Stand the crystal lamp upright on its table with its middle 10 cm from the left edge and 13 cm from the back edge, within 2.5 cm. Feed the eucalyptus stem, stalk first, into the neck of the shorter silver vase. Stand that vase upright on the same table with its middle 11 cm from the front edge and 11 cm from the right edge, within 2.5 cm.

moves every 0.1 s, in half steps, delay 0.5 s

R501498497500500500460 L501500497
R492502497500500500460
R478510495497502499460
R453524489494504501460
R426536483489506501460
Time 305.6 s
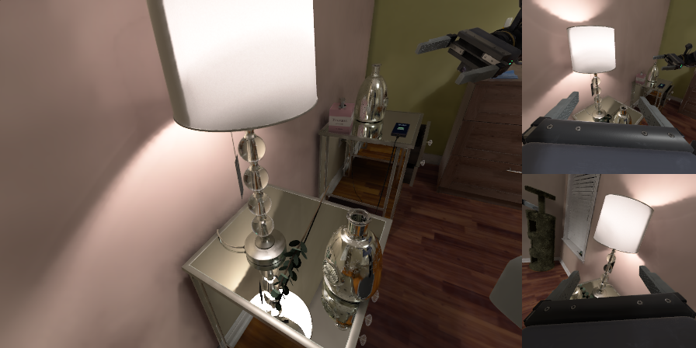C532 R589532384403507475474463589110e647481335 L536525264480511597598510519110e593470165

R408544481487508501500
R400548480487508500500
R400548480485508500500
R400548480485508500500
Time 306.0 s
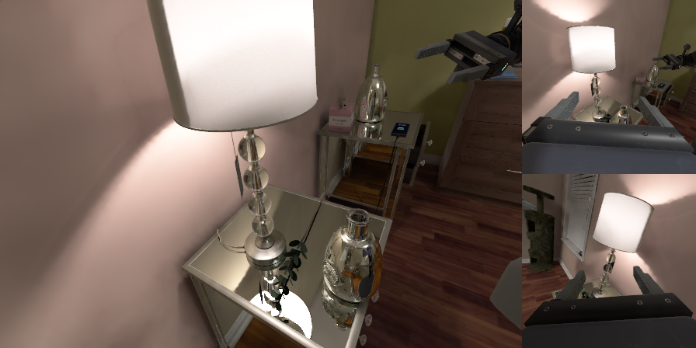C532 R586533384403507476475464590081e647481336 L536525264480511597598510519110e593470165

R400548480487508500500
R398548479487508500500
R399550481487510500500e478550552
R402550484487510500500
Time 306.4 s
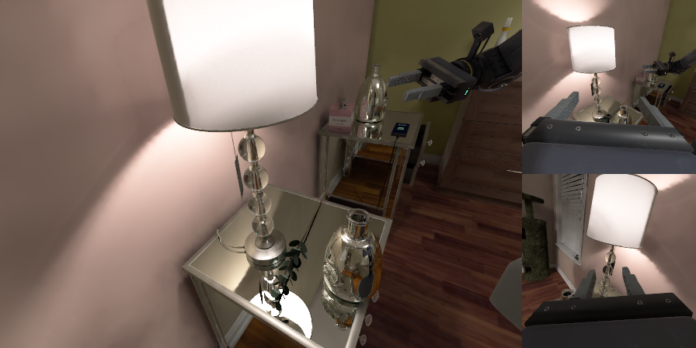C532 R566543380402504480480473594048e645484340 L536525264480511597598510519110e593470165

R404550483487508500500
R405550485487508500500
R404552487487508500500
R406552488489508501500
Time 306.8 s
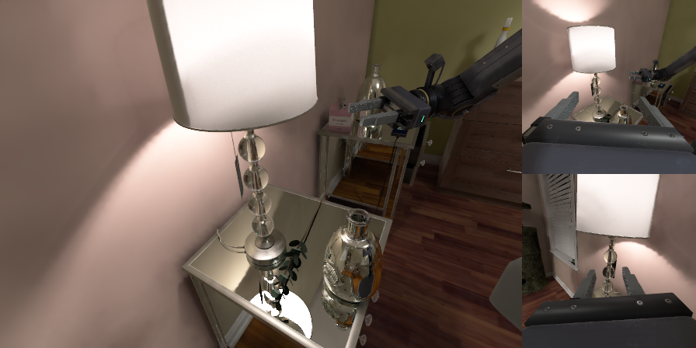C532 R545554376401502485485483598048e641491350 L535525264480511597598510519110e593470165

R425544491491506500500
R451530494493506499500
R475514498
R490504498
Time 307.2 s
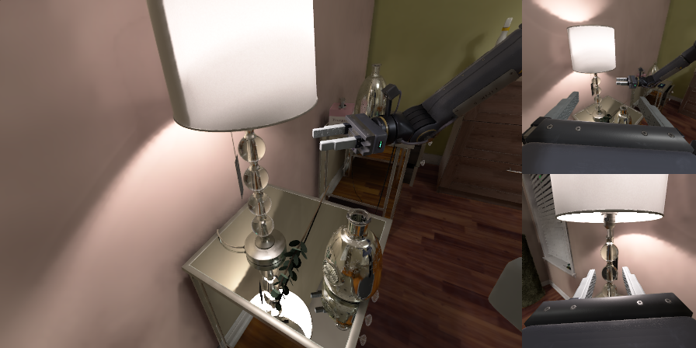C532 R521566372400500491491495600048e631508363 L535525264480511597598510519110e593470165

hold
hold
hold
hold
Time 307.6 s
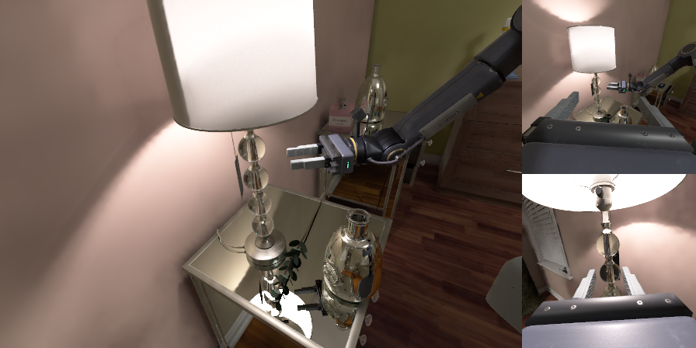C532 R509573371400500495495500600048e623517367 L535525264480511597598510519110e593470165

hold
R504496498
hold
hold
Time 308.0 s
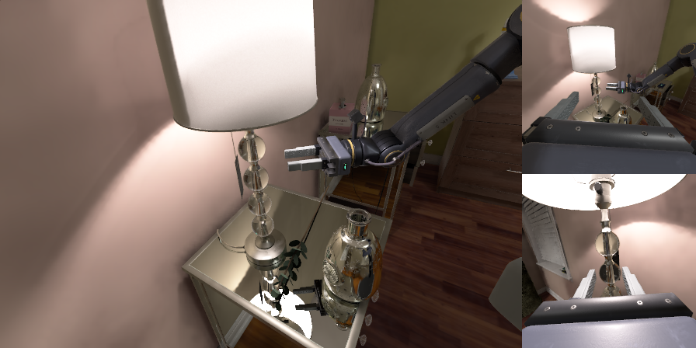C532 R509574371400500495495500600048e622518368 L536525264480511597598510519110e593470164

hold
R490496498
R474496497
R451498494
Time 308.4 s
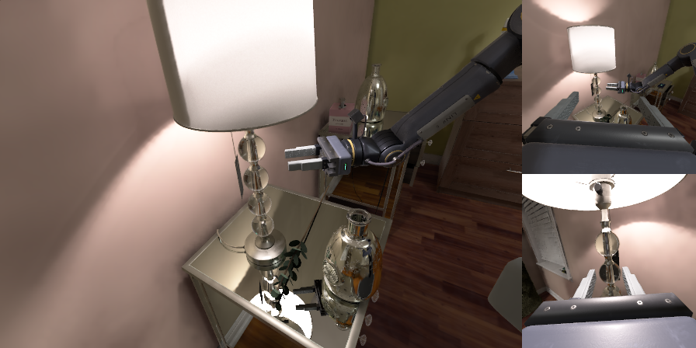C532 R509574371400500495495500600048e622518368 L535525264480511597598510519110e593470165

R433498493
R427498494
R429496493
R442498494
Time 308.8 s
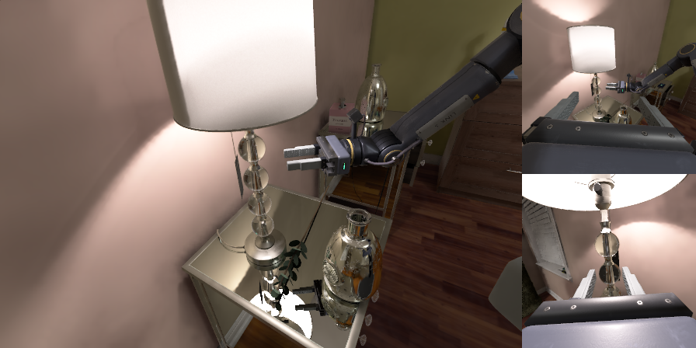C532 R507573371400500495495500600048e622518368 L536525264480511597598510519110e593470165

R454498495
R470498496
R483498497
hold
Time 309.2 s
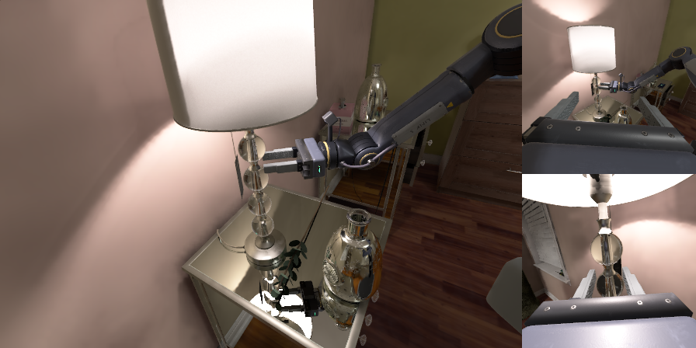C532 R493574370400500495495500600048e613522368 L535525264480511597598510519110e593470165

hold
R502498499500500500460
R502498499500500500460
R501498497500500500460
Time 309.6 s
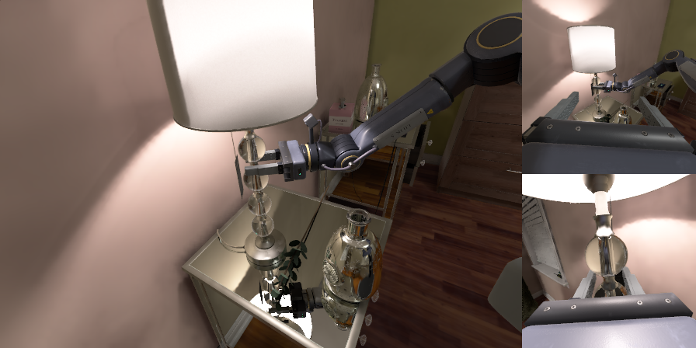C532 R484574370400500495495500600048e605526367 L535525264480511597598510519110e593470164

R501498497
R501498497501500502464
hold
R502496499
